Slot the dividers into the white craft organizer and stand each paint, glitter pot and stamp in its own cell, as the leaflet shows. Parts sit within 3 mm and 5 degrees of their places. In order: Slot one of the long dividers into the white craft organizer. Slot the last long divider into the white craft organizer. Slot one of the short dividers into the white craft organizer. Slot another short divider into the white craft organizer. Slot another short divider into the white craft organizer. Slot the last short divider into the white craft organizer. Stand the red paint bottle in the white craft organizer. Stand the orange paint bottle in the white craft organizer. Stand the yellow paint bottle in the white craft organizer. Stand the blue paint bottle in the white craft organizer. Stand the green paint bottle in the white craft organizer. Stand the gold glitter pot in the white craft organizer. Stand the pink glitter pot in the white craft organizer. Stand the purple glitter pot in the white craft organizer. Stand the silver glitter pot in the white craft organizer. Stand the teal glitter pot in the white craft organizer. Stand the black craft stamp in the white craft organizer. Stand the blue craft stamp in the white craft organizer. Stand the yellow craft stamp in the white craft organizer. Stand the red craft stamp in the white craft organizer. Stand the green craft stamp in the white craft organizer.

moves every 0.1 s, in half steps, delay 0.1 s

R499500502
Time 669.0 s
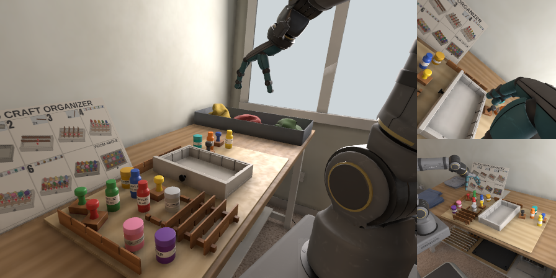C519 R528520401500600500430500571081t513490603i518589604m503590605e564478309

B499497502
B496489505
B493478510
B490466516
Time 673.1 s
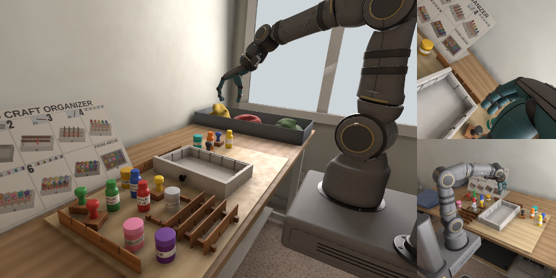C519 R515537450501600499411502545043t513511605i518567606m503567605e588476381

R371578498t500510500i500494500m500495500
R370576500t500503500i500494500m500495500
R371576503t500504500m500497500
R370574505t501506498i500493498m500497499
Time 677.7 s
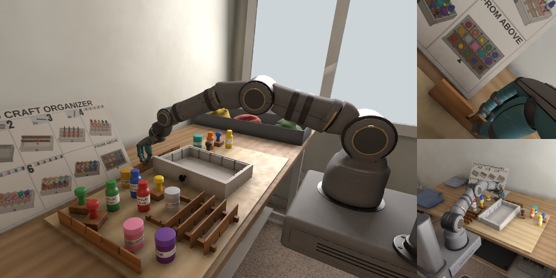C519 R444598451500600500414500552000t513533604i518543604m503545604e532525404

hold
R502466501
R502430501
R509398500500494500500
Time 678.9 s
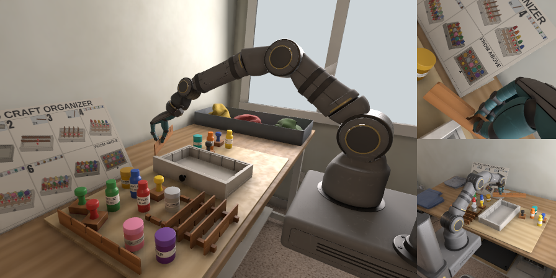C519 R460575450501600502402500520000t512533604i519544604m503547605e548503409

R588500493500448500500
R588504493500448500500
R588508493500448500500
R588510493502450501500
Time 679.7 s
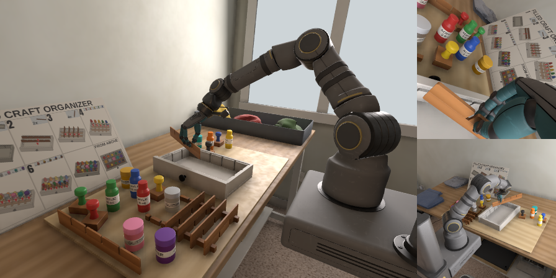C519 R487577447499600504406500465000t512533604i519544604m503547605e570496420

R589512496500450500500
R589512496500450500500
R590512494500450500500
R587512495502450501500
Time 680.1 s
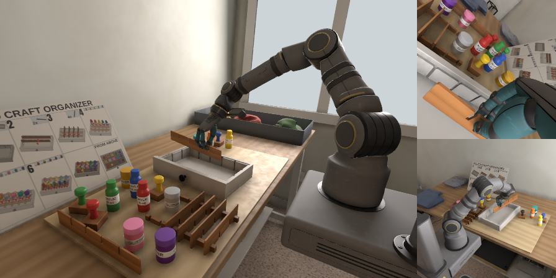C519 R501579446497600504420500441000t512533604i519544604m503547605e578496423

R583512495500452500500
R571510495500460500500
R555508496500468500500
R535504498500480500500
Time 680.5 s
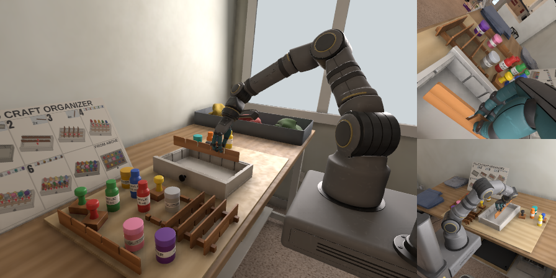C519 R514581445495600504437500423000t512533604i519544604m503547605e583496424

hold
hold
hold
R500500500
hold
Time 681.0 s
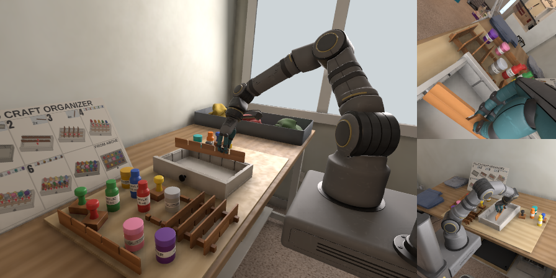C519 R517581445495600504442500418000t512533604i519544604m503547605e585496424

R501502498499506502500
R502504496498518504500
R502508496497526505500
R502510496496528507500
R501512498497524505500
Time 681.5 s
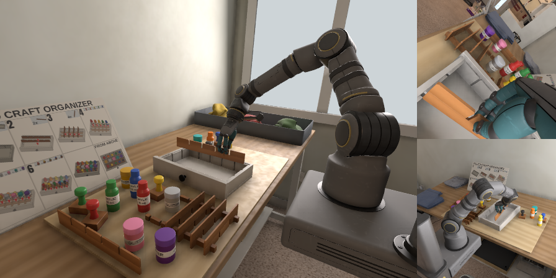C519 R517582445494600503437499423000t512533604i519544604m503547605e586495424

R501514498498516504500
R500514500
R500516500
R500516500
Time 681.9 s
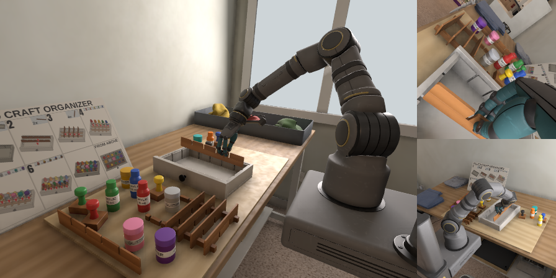C519 R517584444492600503429496430000t512533604i519544604m503547605e588494423

R501516498
R501514498
R501514498
R500514500498500499500
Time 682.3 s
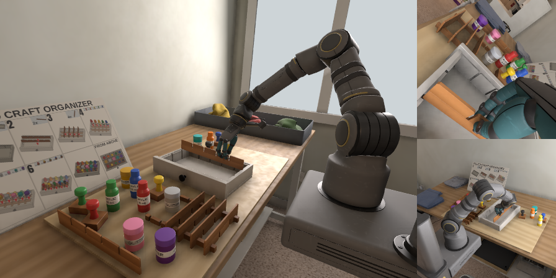C519 R517587444492600503428496430000t512533604i519544604m503547605e588495425

R500514500
R499514502
hold
hold
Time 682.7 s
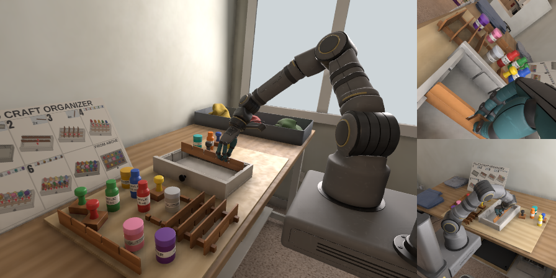C519 R517589444492600502428496430000t512533604i519544604m503547605e588497426

hold
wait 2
R500504500499500497500
R499518502497500496500
R499534502498500495500
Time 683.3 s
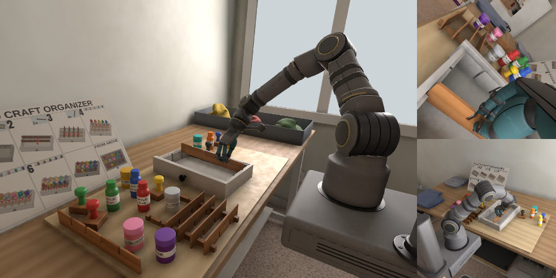C519 R517590444493600502428496430000t512533604i519544604m503547605e587497426

R499540502497500496500
R499536502
R499524502
hold
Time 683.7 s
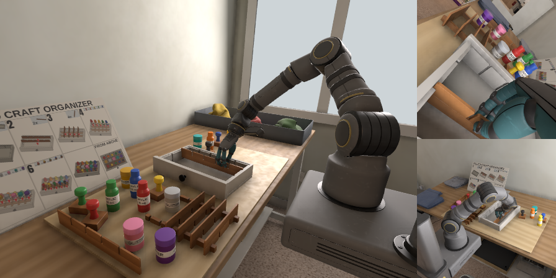C519 R517595444495600500428496430000t512534604i519544604m503547605e586500429

hold
R500502500
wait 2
Rt500502500i499495498m500499500
R500502500500498500500t501500500i500499500m500499500
Rt500499500i500501500m500501500
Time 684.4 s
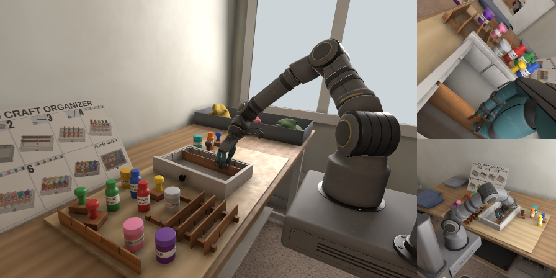C519 R517596444495600500428496430001t512532604i519544604m503548605e586501429

R500496500i500502500m500502500
R496470498t500499500i500502500m500503500
R490442490t500498500i500503500m500503500
R468430462501498498500t501494500i500506500m500504500
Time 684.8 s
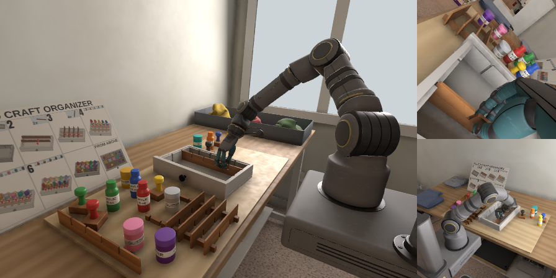C519 R517595444495600500429496430005t512531604i519546604m503550605e586501429

R445434434499496497500
R426450410499494497500i499505501
R417466398499492497500m501501500
R412480393498490499500
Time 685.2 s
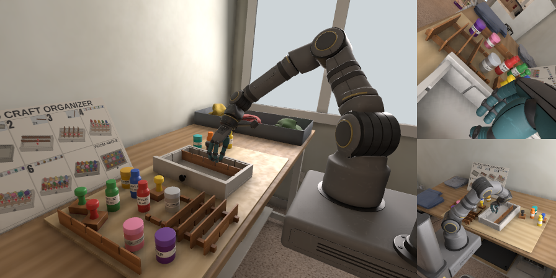C519 R508585434496600500430498428015t512526604i518553605m503553605e583495423

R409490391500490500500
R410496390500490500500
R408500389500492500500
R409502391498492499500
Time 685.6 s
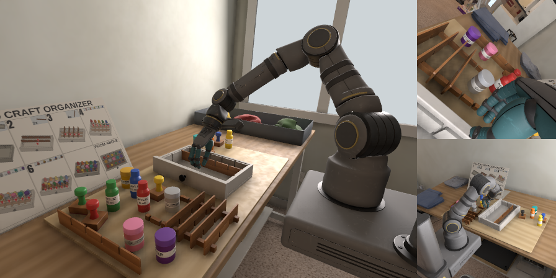C519 R494583417497600500434498425016t512526604i518553605m504554605e574494420

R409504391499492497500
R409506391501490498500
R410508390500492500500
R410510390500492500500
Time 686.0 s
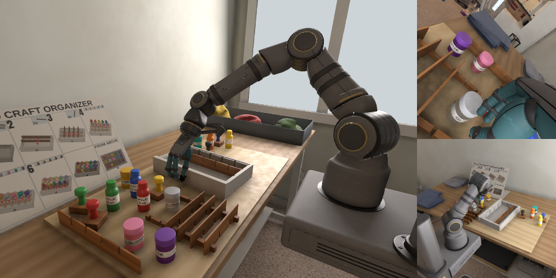C519 R479584399499600500438499421016t512526604i518553605m504554605e562497416

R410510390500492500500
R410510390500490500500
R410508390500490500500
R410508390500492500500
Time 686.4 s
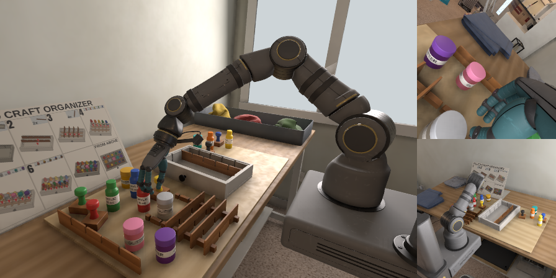C519 R465586382499600500442500418016t512526604i518553605m504554605e549502410

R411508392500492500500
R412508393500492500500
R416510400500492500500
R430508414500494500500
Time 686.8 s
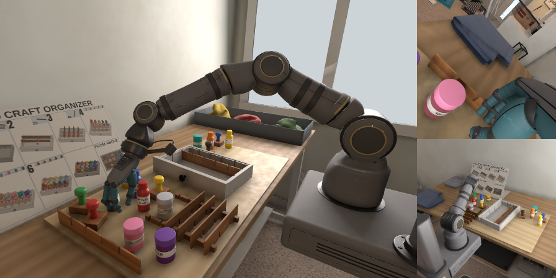C519 R450587364500600500446500416016t512526604i518553605m504554605e536512400

R447506435500494500500
R468502462
hold
hold
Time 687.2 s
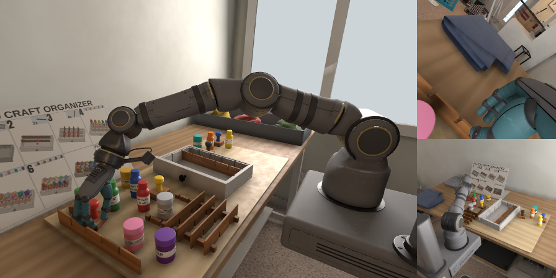C519 R442588354501600500449501414016t512526604i518553605m504554605e528524389

hold
R499500502
hold
hold
hold
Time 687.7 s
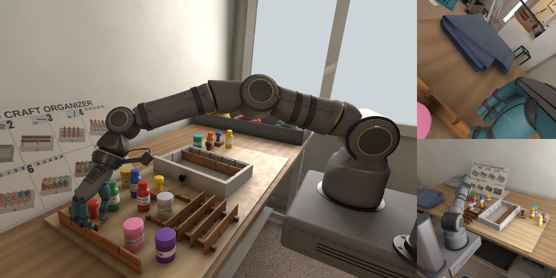C519 R441588353500600500449500414016t512526604i518553605m504554605e528525388

R502522501
R502544501
R502556501
R499552502
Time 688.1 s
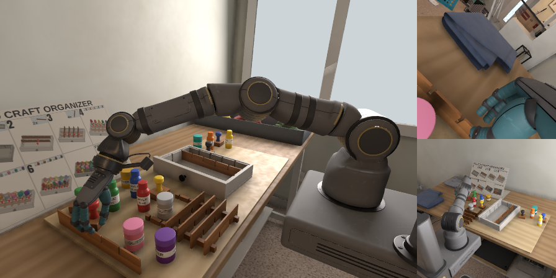C519 R441592353501600500449500414016t512526604i518553605m504554605e528526388

R499534502
hold
R502506501
hold
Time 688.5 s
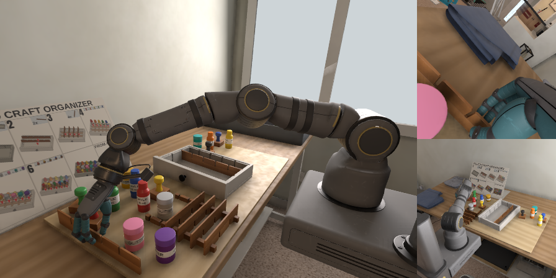C519 R441598353500600500449500414016t512526604i518553605m504554605e527530387

hold
hold
Rt501509500i500494500m500495501
hold
Rt501509499i500493499m500494500
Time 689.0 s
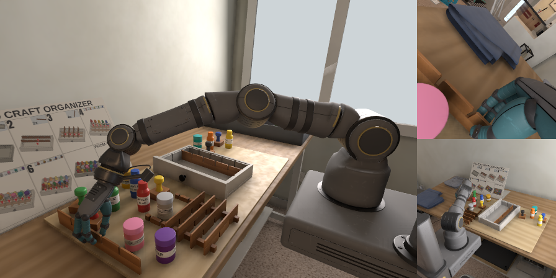C519 R441598353500600500449500414010t513529604i518551606m504552606e527530388

Ri500492498m500495499
Rt500504499i499491497
Rt500507498i499489496m500496499
Rt501510496i499490495m500496498
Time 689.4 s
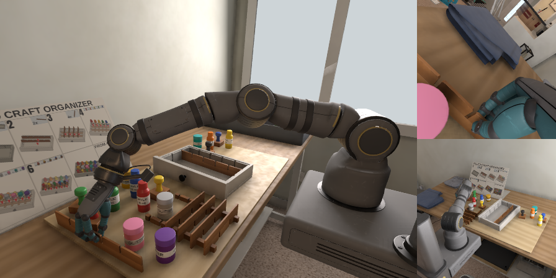C519 R441598353500600500449500414001t513533605i518545605m504547606e527530388

Rt501514495i499490495m499495498
Rt502516494i499490495
Rt502519492m500495497
hold
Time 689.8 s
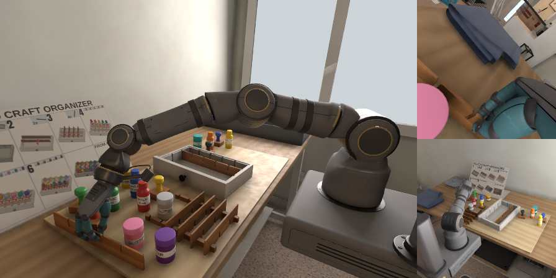C519 R441598353500600500449500414000t513533604i518544604m502546605e527530388

hold
R501464503
R502428505
R509390516
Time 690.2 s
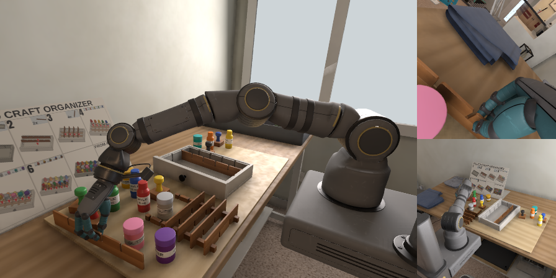C519 R441596353500600500449500414000t513534604i518544604m503546605e527530388

R521372532500502500500
R537376557
R554394581500504500500
R566422604
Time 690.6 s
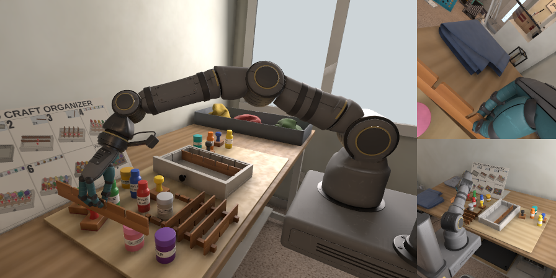C519 R445577359500600500448500414000t513534604i518544604m503546605e531518391

R577448619500504500500
R582472626
R584490630
R586506631501502498500
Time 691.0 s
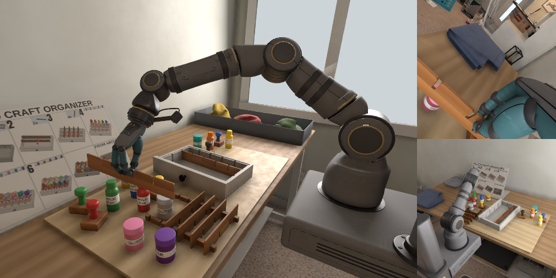C519 R456569377499600500446500416000t513534604i518544604m503546605e542504401

R586516631
R584522630501504498500
R583526629
R583528629500504500500e551492539
